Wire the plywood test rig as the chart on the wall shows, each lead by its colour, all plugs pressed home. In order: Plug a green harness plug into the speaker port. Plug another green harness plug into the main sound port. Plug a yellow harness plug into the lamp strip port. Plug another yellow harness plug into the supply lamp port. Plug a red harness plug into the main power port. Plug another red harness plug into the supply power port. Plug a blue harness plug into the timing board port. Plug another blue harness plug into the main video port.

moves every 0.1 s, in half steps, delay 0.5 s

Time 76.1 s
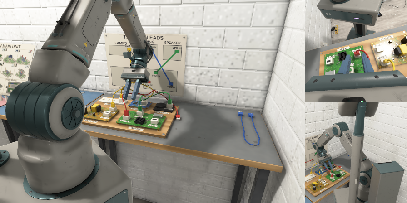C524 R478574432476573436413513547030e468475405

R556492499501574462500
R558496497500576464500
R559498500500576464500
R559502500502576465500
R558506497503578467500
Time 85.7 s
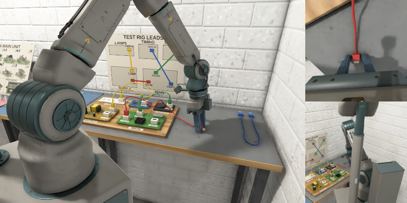C524 R548599410513599489557501582034e485475397

R496472505474500461500
R494476506472500458500
R493478508472500458500
R490482509475500463500
R490490511481500470500
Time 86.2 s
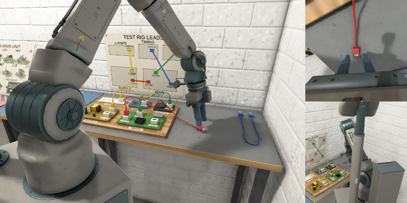C524 R548591410519597486558501582034e478472397

R490500509487500478500
R494502506491498488500
hold
hold
hold
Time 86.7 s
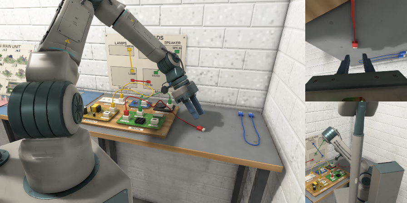C524 R546585412550579465558500582034e450484415

R504520495499506502500
R507536492499510502500
R512544491501510503500
R510542491501508503500
R508534490
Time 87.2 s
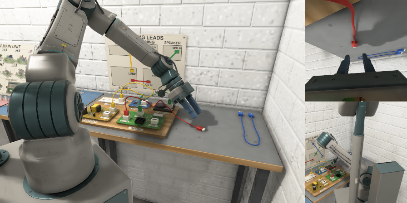C524 R545584414558571460557500582034e441491420

R506524494500502500500
R503516497
R503510499
hold
hold
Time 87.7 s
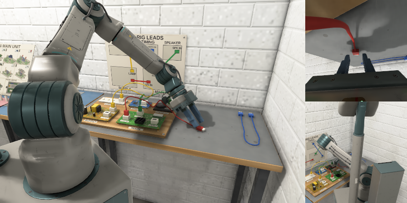C524 R547594412554572456563501578034e447497424

R501500498500500500466
hold
hold
R500500500
R500494500
R500482500
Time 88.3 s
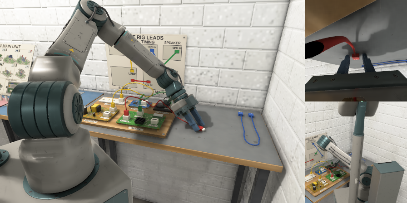C524 R548597411554572456563501578034e448500425

R500472500
R500464500
R500468500
R500484500
R500496500
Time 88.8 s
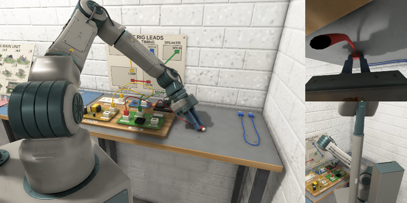C524 R548597411554572456563501578018e448500425

hold
hold
hold
hold
R493476502501498503500
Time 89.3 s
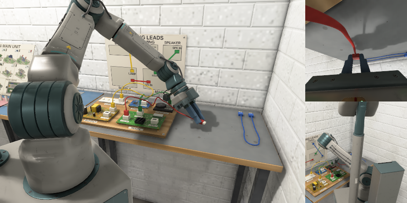C524 R548590411554572456563501577018e447495422

R483452507502494507500
R463438514508478518500
R446440521513462528500
R436450524521450531500
R436464526525444530500
R434470530529440521500
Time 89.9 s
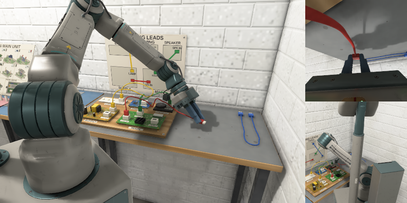C524 R547588411554572456563501578018e446493421

R430474530529442513500
R426482529525450501500
R429488526518462492500
R435494521508474488500
R443498516500484487500
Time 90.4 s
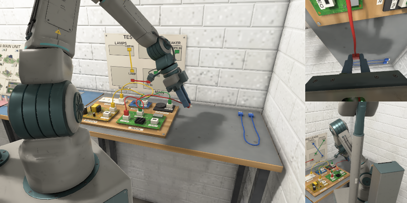C524 R533574417546588486531499595018e448464395

R445500512488490485500
R436500511476492485500
R428500510461492490500
R425502507449492501500
R430502505442488513500
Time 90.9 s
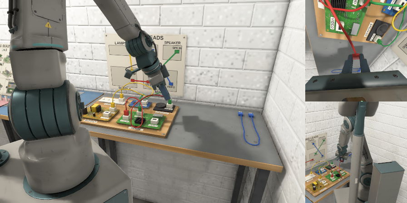C524 R515570424544587522489481598018e444453374

R433502504439486523500
R434502502441482534500
R435502502444478544500
R440502502448476551500
R442504503452474557500
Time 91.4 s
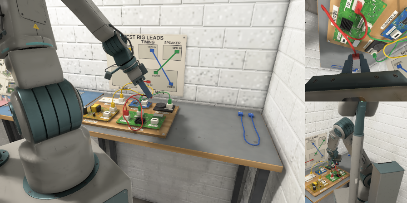C524 R497570428550586503479509597018e425458379

R444504503459470562500e534532553
R444502503466468564500
R440504506471466568500
R438508507475466570500
R433522510482468563500
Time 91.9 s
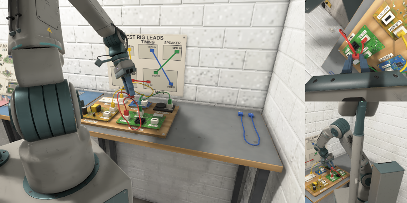C524 R480570428525589463453545576018e433462390

R432534512487474553500
R452542508492484533500
R480542503497494514500
R496526501
hold
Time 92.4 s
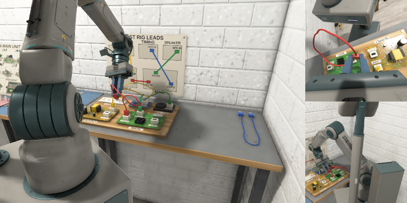C524 R464572430490578438412523543018e442471403

hold
hold
hold
hold
hold
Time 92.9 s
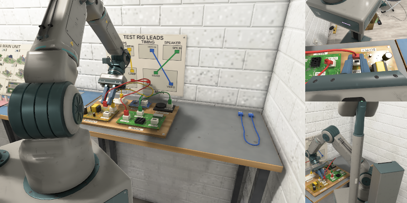C524 R454581432479569431404501529018e445480412

R500500500
R500504500
R502508501
R501508503
R501508503499500502500
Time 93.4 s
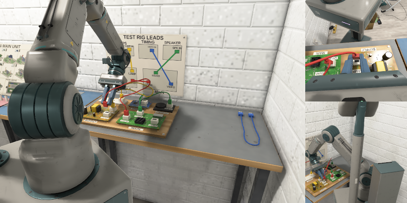C524 R454581432479570431404501530018e445480411

R501508503
R501510503498500499500
R500510500
R498510499
R500510500
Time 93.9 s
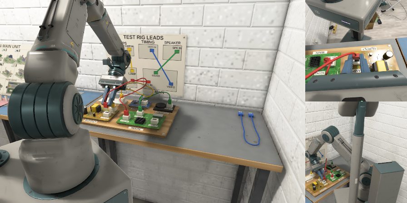C524 R454582432479570431404501530018e445480412

R500512500
R500512500
R502512501
R502514501
R500518500
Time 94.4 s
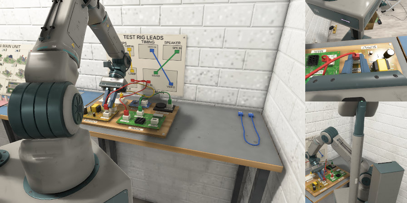C524 R454585433479569431404501530018e445483414

R500518500
R500518500
R500520500
R500524500
R500500500502500501500
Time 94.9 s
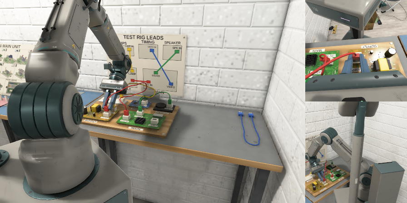C524 R454587433479568430405501530018e446484415

hold
hold
hold
hold
hold
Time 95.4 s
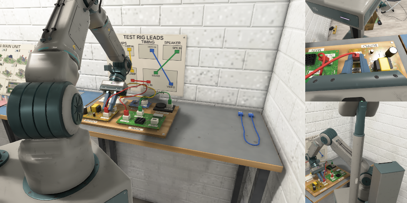C524 R454588433479568429405501530018e446486416

hold
R500502500502500501511
hold
R500500500
hold
R504490508
R506474524
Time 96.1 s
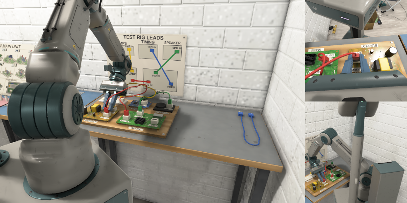C524 R454588433479568430405501530018e446485416

R512448532503500499500
R514418526505500498500
R524396515510500497503
R545392505517500495500
R568400499524500494500
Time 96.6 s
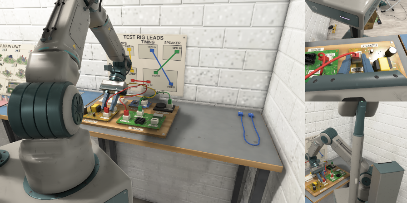C524 R454587433479569431404500530029e446484415

R589412496531500490500
R603430497538500490500e520444426
R616454497540500489500
R627476496541498487500
R633492497541498487500
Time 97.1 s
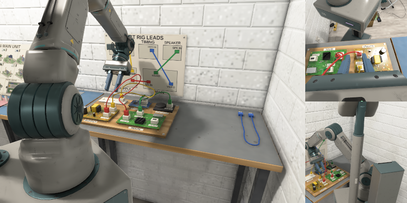C524 R461566439481575436405501530032e449474406

R632500498541500487500
R632502498541500487500
R633502497543500488500
R633500497543500488500
R632500498543500488500
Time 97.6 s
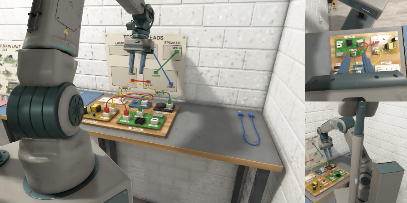C524 R485550438488592462405500530032e455460387

R632498498543500486500
R633498497543500486500
R633496497543500488500
R633502497541500487500
R632510498543500488500e581530487
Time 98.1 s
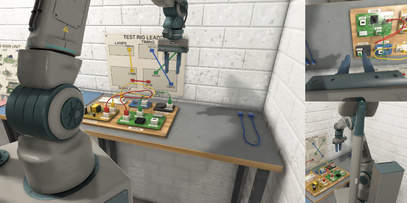C524 R525549436500600502404499529032e466457378

R626526498543500488500
R616550497541500487500
R601574498538500488500
R583594500532500492500
R567604503525500494500
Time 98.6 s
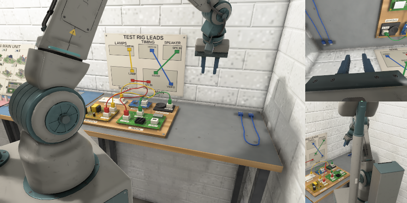C524 R560549434511591539404500528032e482460373

R552602510517500495500
R535588515510500497500
R517568519e536552511
R505544515e519532513
R501520509
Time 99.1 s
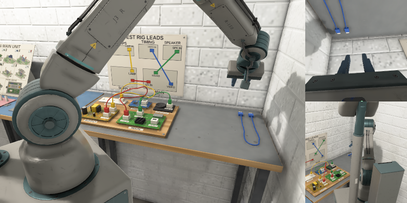C524 R587561433519573566404501527032e509474367

hold
hold
hold
hold
R499518508502498501500
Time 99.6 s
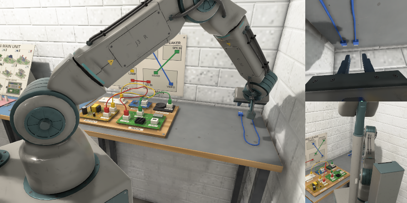C524 R598584435521565573404500527032e523490367

R501536515502496501500
R504546518500494500500
R504542518501494498500
R502534513
R503524510
R502514505
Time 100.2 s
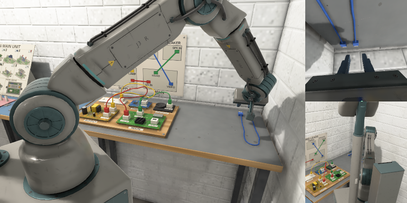C524 R598586437520565574404500526032e524491367

R501508504
hold
hold
R500500500500500500468
hold
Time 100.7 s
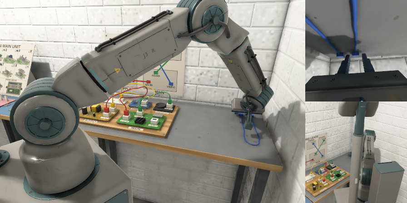C524 R599597441518564575403501523032e528500369

hold
hold
R500498500
R500488500
R498476499
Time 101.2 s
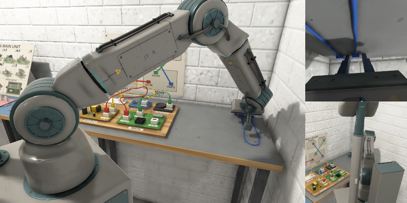C524 R599598441518564575403501523023e529501370

R498466499
R500464500
R500476500
hold
hold
hold
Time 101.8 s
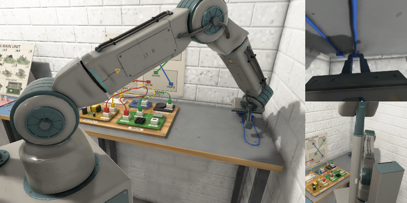C524 R599595441518564575403501523018e528499369

R494476500498498499500
R485454499492496499500
R466446494474490495500
R450454491455482488500
R449464488445476482500
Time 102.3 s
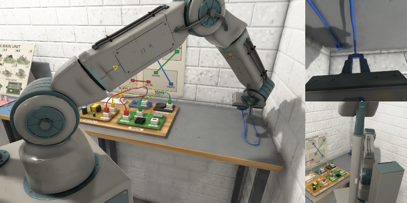C524 R599590441518564575403501523018e526496369

R454472486440472477500e415462576
R459480483440468472500e414472575
R460482486441466468500
R460484486443464463500
R460486486446460460500
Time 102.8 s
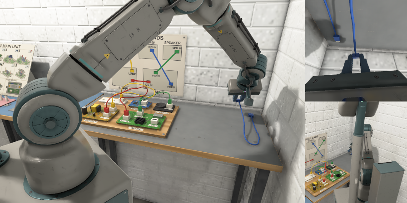C524 R592580440516576563401508515018e516485375

R458490487450454457500
R457492489454450456500
R456494493459446454500
R455494496464444453500
R452494498467440456500
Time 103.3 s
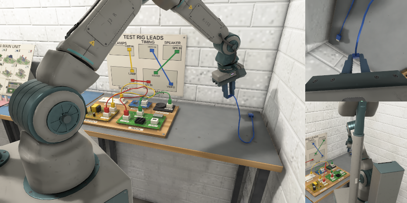C524 R581574436526594523409532475018e494477392

R449496499471436458500
R449496501474434461500
R446496504477432464500e439496504
R441494504479428469500e464488489
R439494504480428474500e482480479
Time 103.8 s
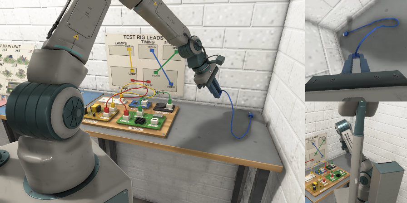C524 R568571434560579507455542421018e470473401

R437496505480426480500e501472468
R432498507479426486500e517468459
R428500506477426492500
R425504509476426496500
R419514513474430501500
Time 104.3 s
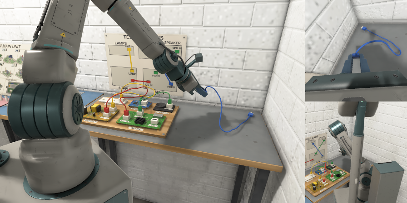C524 R553570435571562535525524406018e452471403

R410526519475436506500
R402536531479452505500
R395544543485470505500
R392546553490486503500
R399540557
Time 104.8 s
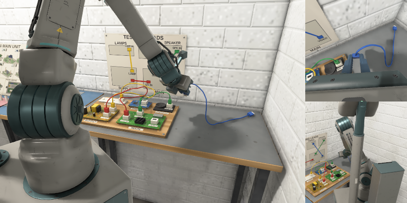C524 R534571437543567561581502441018e455463393

R415528565e435524532
R432516571
R454508562
R475502546
R491500526
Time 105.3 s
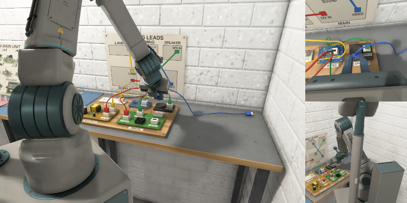C524 R507581448520577561595499470018e451463392

hold
hold
R501498498
hold
hold
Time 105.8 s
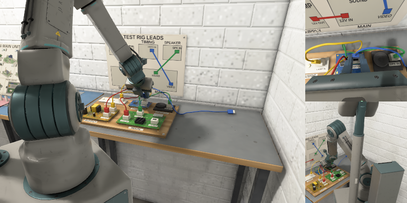C524 R493585464520577561595499470018e440467398

hold
hold
hold
hold
hold
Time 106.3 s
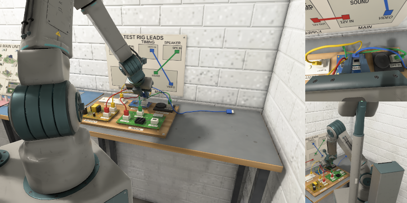C524 R493584464520577561595499470018e440468398

hold
hold
hold
R499500497
R498498493
